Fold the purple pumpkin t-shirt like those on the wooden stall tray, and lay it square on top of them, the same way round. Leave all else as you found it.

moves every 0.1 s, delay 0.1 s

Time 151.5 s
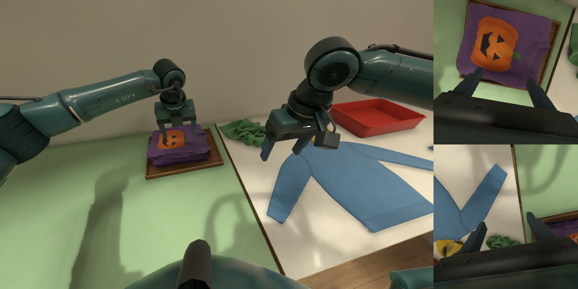C541 R544572323496599514403500475080e617529293 L472582362493597525597500524091e418537300 E494540

L501478491502500501504
L501477491503500501500
L500477490503500501503
L500477489502500500500
L501478489502500500500
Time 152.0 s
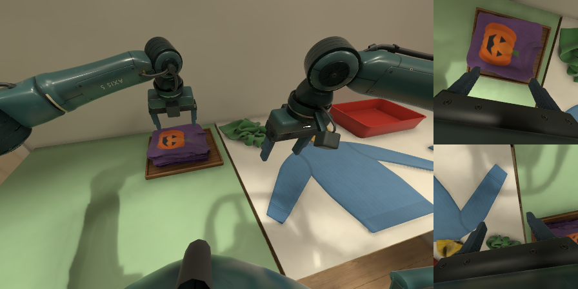C541 R544572323496599514403500475080e617529293 L472569357492595531597501524098e415531299 E494540

L501481491
L500486493501500501500
L500493497
L500498499500500500505
hold
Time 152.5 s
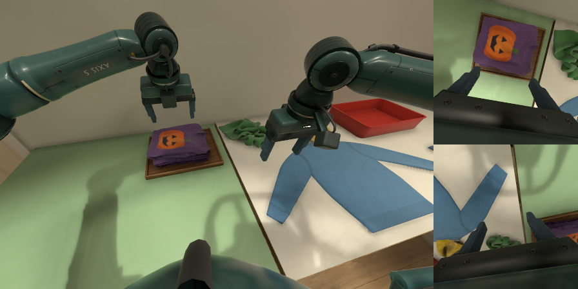C541 R544572323496599514403500475080e617529293 L473562353491594533597501524098e414528298 E494540

hold
L500500500500500500497
hold
hold
L496501494
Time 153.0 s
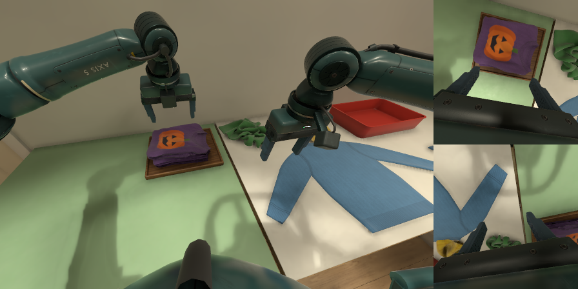C541 R544572323496599514403500475080e617529293 L473562353491594533597500524100e414528298 E494540

L491501487499501500500
L486501479497502500500
L484501475496502500503
L482502472496503500500
L481502472496503500503
